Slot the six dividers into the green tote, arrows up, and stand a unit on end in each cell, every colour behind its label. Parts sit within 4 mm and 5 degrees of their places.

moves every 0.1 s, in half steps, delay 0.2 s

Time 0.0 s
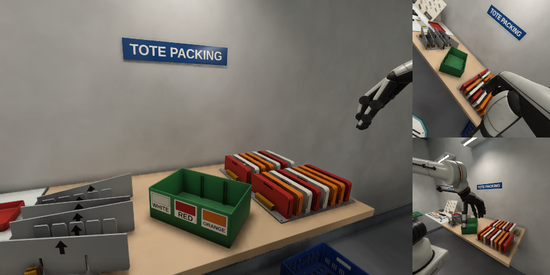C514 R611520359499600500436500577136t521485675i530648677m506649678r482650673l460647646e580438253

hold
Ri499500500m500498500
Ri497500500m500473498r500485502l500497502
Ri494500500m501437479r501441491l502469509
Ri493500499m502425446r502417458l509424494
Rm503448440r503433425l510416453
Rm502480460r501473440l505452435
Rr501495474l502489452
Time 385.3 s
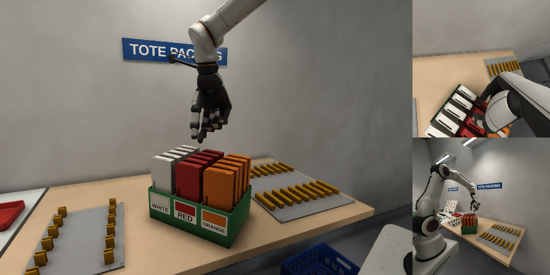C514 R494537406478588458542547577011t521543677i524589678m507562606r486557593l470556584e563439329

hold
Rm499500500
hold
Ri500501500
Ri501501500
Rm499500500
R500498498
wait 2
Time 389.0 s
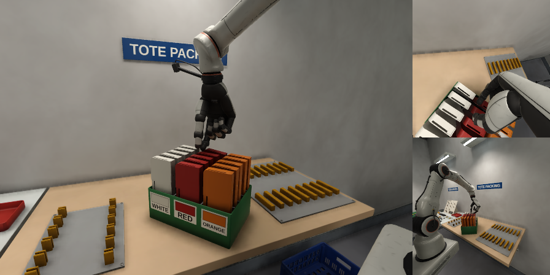C514 R497544405477588458542547577010t521543677i526589678m502560604r485557594l470556585e565439328

R498500500
R496500501
R495500503i495501500
R495498503i495501500
R496494501
R498488500i499500500
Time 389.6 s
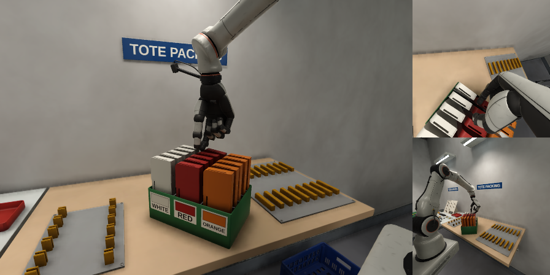C514 R496545405478588458542547577011t521543677i526590678m502560604r486557593l470556584e564439329

R500482500i503499500
R502480498i504499500
R502484498i502499499
R502490500
hold
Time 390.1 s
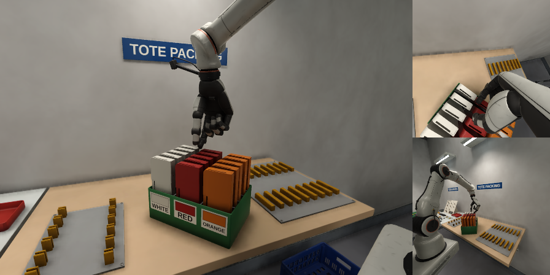C514 R495542406477588458542547577011t521543677i530590679m501561605r486557594l470556584e564439328

R502498498i500501500
Rr499500500
hold
hold
R522498500
R544500501
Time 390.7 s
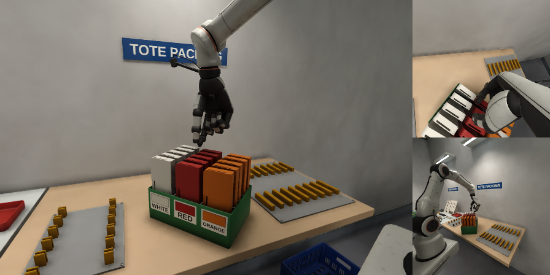C514 R495540406477588458542547577011t521543677i531589678m501562605r485558594l470556585e564439328

R552500503
R548504504
R534514504
R518522501
R509524497
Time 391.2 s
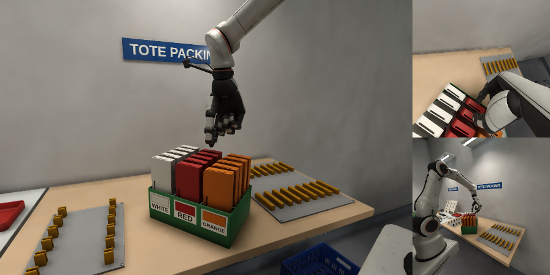C514 R506541407477588458542548577011t521543677i531589678m501562605r485558594l470556585e568437326

R503520496
R499514494
R497506491
R499500492
R499496492
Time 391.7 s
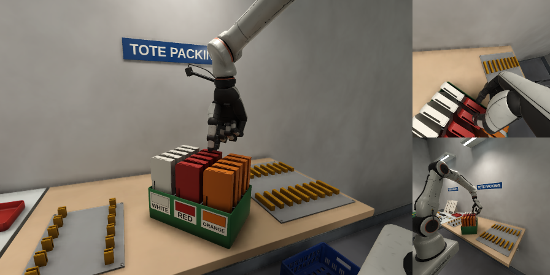C514 R507547406477588458542548577011t521543677i531589678m501562605r485558594l470556585e568437327

R497496491i498500500
R497498491i497500500
R499498494i496499500
R499498494i496499500
R499498494500500502500i496498500
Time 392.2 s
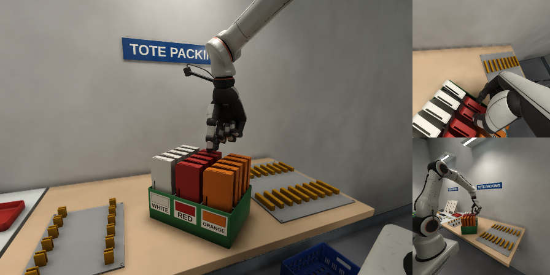C514 R506547404477588458542547577012t521543677i530590678m501562605r485558594l470556585e568437326

Ri496497500
R506498501i495497499
R507500505i495496499
R507500507i497497499
R505498507i502499500m499501501
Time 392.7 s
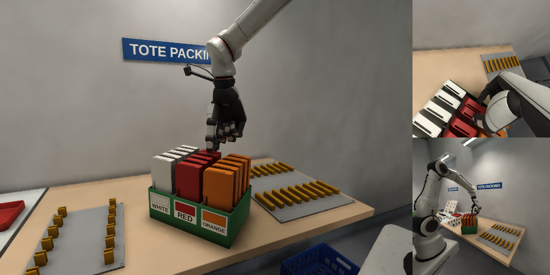C514 R506547404477588458542548577011t521543677i527590679m502560604r485557594l470556585e569437325

R505498507i503499500
R507498507
R507498507m499501501
R507496507
R505484505
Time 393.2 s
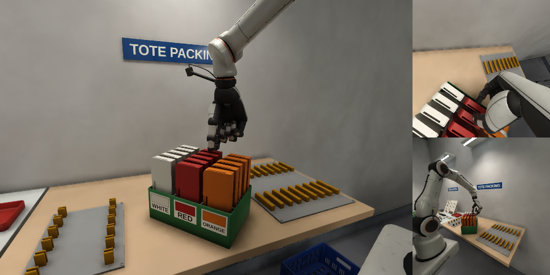C514 R507547406477588458542548577011t521543677i531590679m501561604r485558594l470556585e569437327

R504474501m500501501
R502470500
R502474500
R502484500
R502492498r499500500
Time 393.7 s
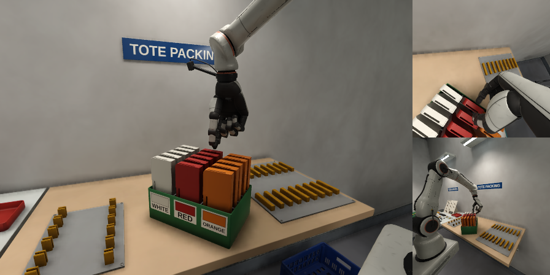C514 R508542408477588458542548577011t521543677i531590679m501561604r485558594l470556585e569437326

hold
hold
hold
R514498478
R525494458
R531492446
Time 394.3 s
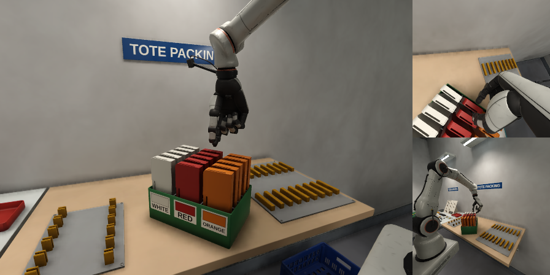C514 R508541408477588458542548577011t521543677i531590679m501561605r484557594l470556585e570436326

R529494450500498498500
R520506463
R514516478
R508522491
R502520498
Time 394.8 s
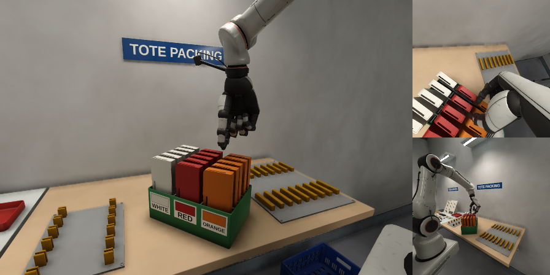C514 R515540396477588459542547578011t521543677i531590679m501561605r484557594l470556585e576432316

R502516500
R502510498
R505502497
R507498495
R509498495i498500500
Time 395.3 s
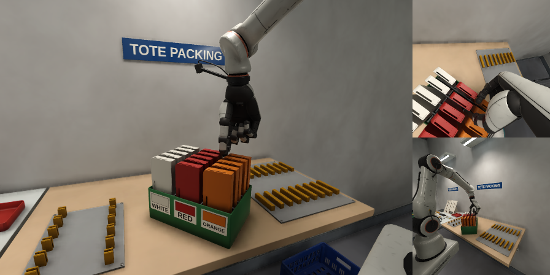C514 R515545395478588458542547577011t521543677i531590679m501561605r484557594l470556585e576432316

R507496497i497500499
R507496497i496500499
R509496495i496500499
Ri496500500
Ri495501500
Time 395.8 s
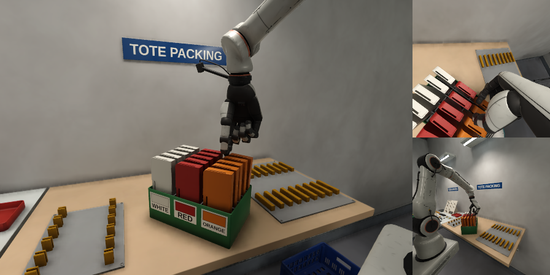C514 R516545394478588458542547578011t521543677i529589678m501561605r484557594l470556585e576432315

R500500500i495501500
R498500500i494501500
R496500501i494501500
R496500501
R496500501
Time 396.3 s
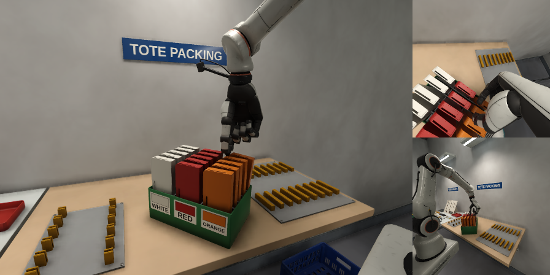C514 R517544394478588458542547578010t521543677i527589678m502560604r484557594l469556585e577432315

R496496501i495500500
R498488502i500500501
R502480500i503499500m498501502
R502478498i504498500
R502480498i502499499
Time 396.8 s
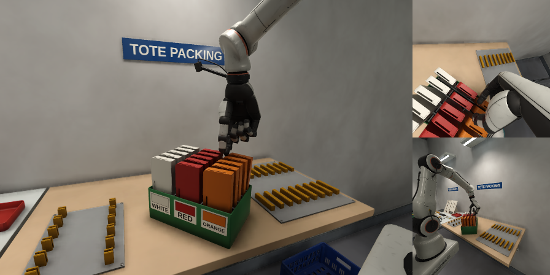C514 R515544395478588458542547577011t521543677i526591679m502560603r484557594l469556585e576432316

R500488500m500501501
R500494500
hold
R502498498
hold
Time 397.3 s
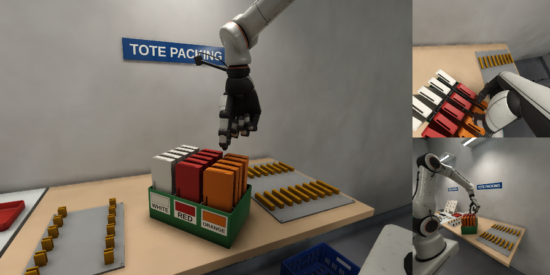C514 R515540395478588458542547578011t521543677i531590678m501561605r484557594l469556585e577432315

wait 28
R504500499
R522500502
R542502505
R550504504
R546510504
R532516503
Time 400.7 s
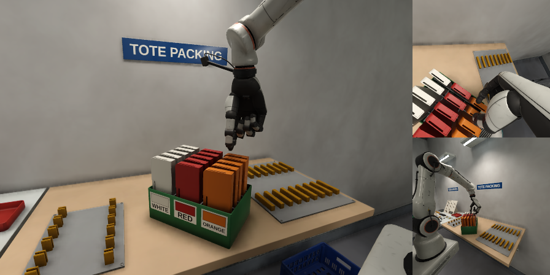C514 R521540396478588458542548577011t521543677i531590678m501561605r484557594l469556585e578431314

R516522501
R505524497
R501522496
R499514494502502500500
R497506493
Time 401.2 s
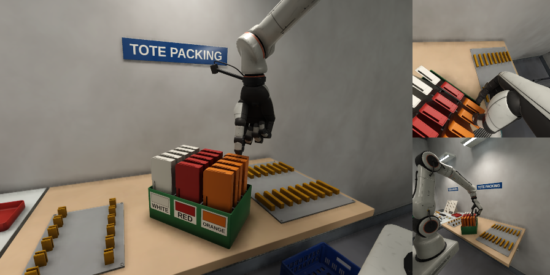C514 R527546396478588458542548577011t521543677i531590678m501561605r484557594l469556585e580431314

R497498493
R499498494
R499498492
R497498491
R497498493
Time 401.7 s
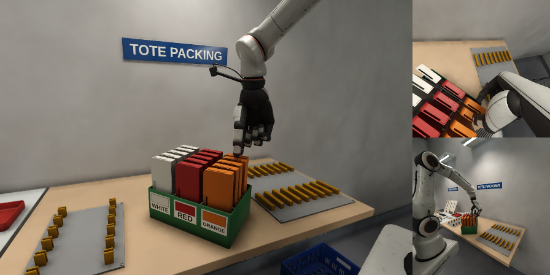C514 R526547395477588459542547577011t521543677i531590678m501561605r484557594l469556585e580431313

R499498494i499499500
Ri498499500
Ri497499500
R504500503i498499500
R505500507i500499500m499501501
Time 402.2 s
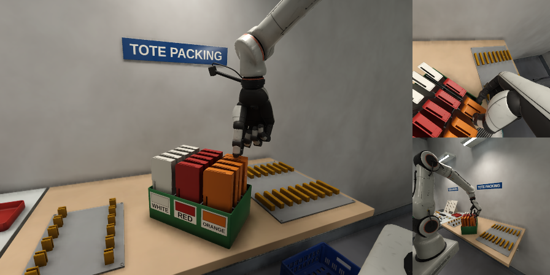C514 R525547393477588459542547577011t521543677i530590678m501561605r484557594l469556585e580431312

R505500509i501499500
R505498507
R505498505
R505498507
R505500507
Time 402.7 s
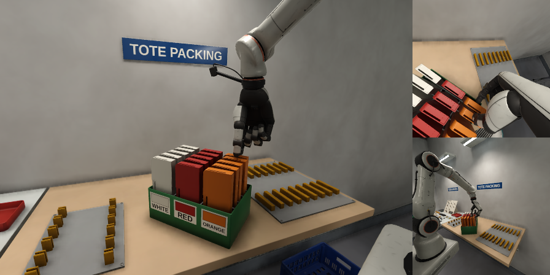C514 R526547395477588459542547577011t521543677i531590679m501561605r484557594l469556585e580431314

R505496507
R505484505
R504474503
R502470500
R502474498
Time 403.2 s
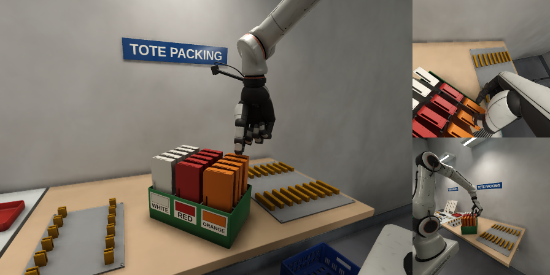C514 R527545397477588459542547577011t521543677i531590679m501561605r484557594l469556585e580431314

R502484500
hold
hold
Rr501500500
hold
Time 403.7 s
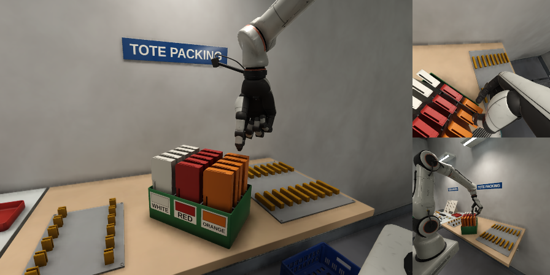C514 R527541397477588459542547577011t521543677i531590679m501561605r484557594l469556585e581431313

hold
R515498480
R529498460498500500500
R537498449
R535502451
R524510464
R514520480
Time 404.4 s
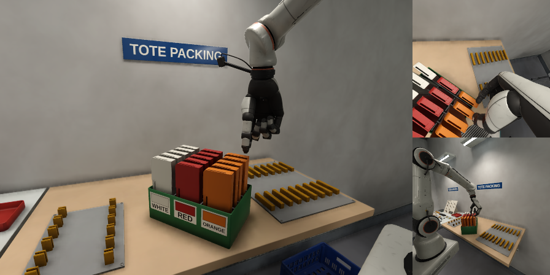C514 R532541391477588458542548577011t521543677i531590679m501561605r485558594l470556585e584430306

R506526491498498500500r499500500
R500526498
R498516502
R495506503
R493500505
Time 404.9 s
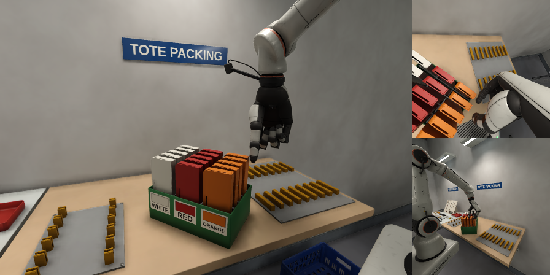C514 R536546385477588458542548577011t521543677i531590679m501561605r484557594l470556585e586429303

R493496505
R493494503
R496496501
hold
hold
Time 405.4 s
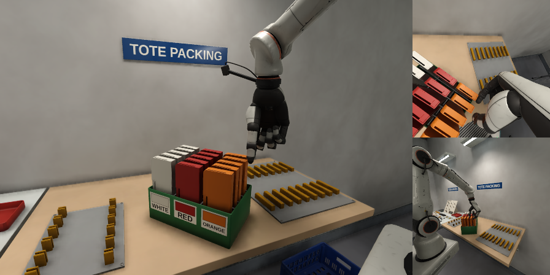C514 R534547386477588458542548577011t521543677i531590679m501561605r484557594l470556585e585429305

R504498499
R507498497
R507498495
R507500495
R509500495
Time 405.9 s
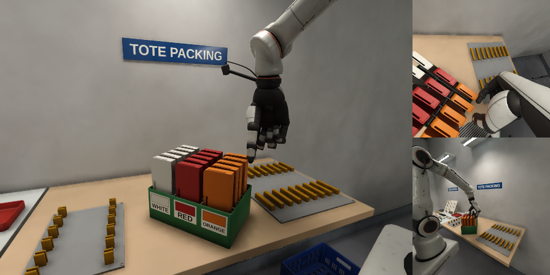C514 R534547386477588458542548577011t521543677i531590679m501561605r484557594l470556585e585429305

R509498497
R507498497
R507496495
R505486497
R504474499
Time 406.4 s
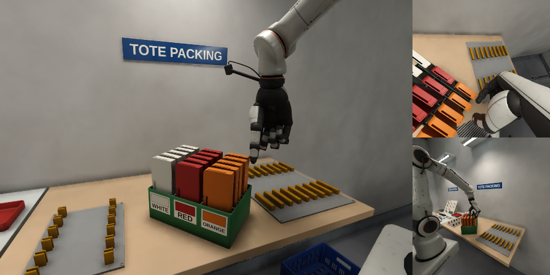C514 R536547385477588458542548577011t521543677i531590679m501561605r484557594l470556585e586429303

R502468498
R502472498
R500484498
R500494498
hold
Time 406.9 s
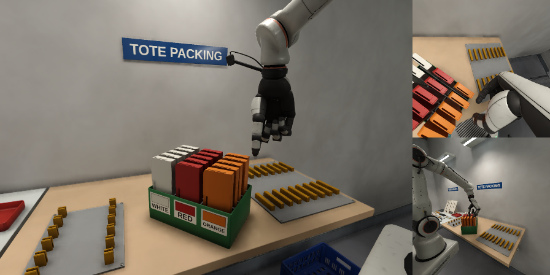C514 R537540385477588458542548577011t521543677i531590679m501561605r484557594l470556585e588429300

hold
R482500513
R459500528
R445502537
R442500541
R440500541
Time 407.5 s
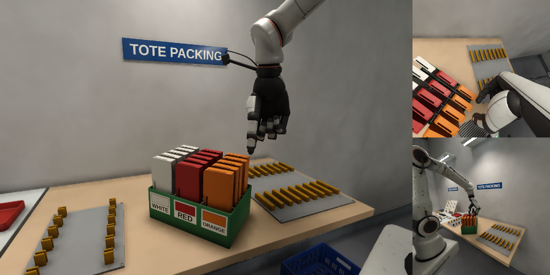C514 R532540387477588458542548577011t521543677i531590679m501561605r484557594l470556585e585429304

R443500539
R441500539
R441500539
R440500541
R442500541
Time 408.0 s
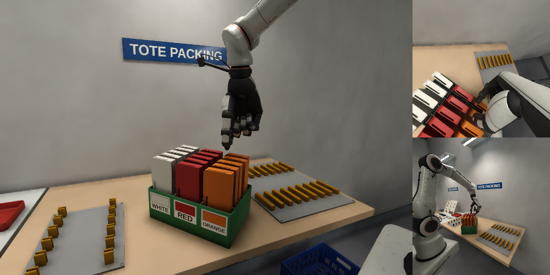C514 R516540399478588457542548577011t521543677i531590679m501561605r484557594l470556585e575433318

R443500539
R441500539
R443498539
R447500536
R461510526
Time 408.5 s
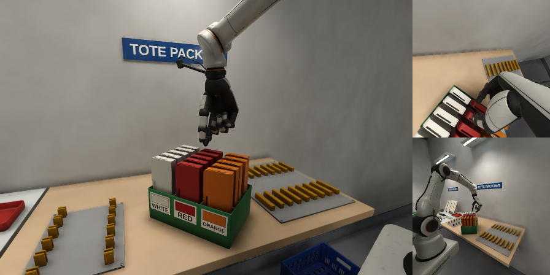C514 R499541410478588457542548577011t521543677i531590679m501561605r484557594l470556585e564440331

R477518514
R491524505
R498524500
R501516496502502500500
R499508492
